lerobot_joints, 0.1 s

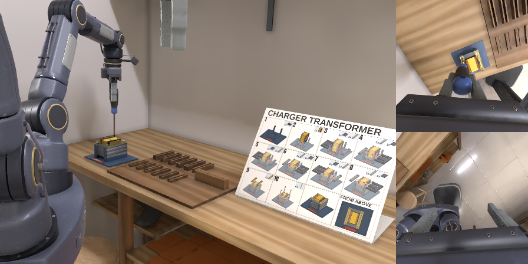R joints -92 14 -98 69 -6 111 -9, 346 -279 481, 0 0 -100, 0 -100 0, 110. L joints 52 17 -14 68 -6 77 -55, 248 661 239, -2 0 -100, 16 -99 0, 31. Torso joints 526. Base. Camera 260 -889 493, 20 95 -25, 98 -20 3
{"right_j1.pos": -92.3, "right_j2.pos": 14.1, "right_j3.pos": -98.4, "right_j4.pos": 68.9, "right_j5.pos": -6.4, "right_j6.pos": 111.0, "right_j7.pos": -8.6, "right_grip.pos": 100, "left_j1.pos": 52.3, "left_j2.pos": 17.0, "left_j3.pos": -13.7, "left_j4.pos": 68.4, "left_j5.pos": -5.7, "left_j6.pos": 77.3, "left_j7.pos": -55.1, "left_grip.pos": 29, "t1.pos": 526.2, "forward.pos": 0.0, "left.pos": 0.0, "turn_left.pos": 0.0}

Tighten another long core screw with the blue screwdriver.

{"right_j1.pos": -92.2, "right_j2.pos": 14.1, "right_j3.pos": -98.3, "right_j4.pos": 68.8, "right_j5.pos": -6.4, "right_j6.pos": 111.0, "right_j7.pos": -8.5, "right_grip.pos": 100, "left_j1.pos": 55.2, "left_j2.pos": 16.5, "left_j3.pos": -9.6, "left_j4.pos": 69.4, "left_j5.pos": -7.4, "left_j6.pos": 76.2, "left_j7.pos": -84.5, "left_grip.pos": 20, "t1.pos": 526.0, "forward.pos": 0.0, "left.pos": 0.0, "turn_left.pos": 0.0}
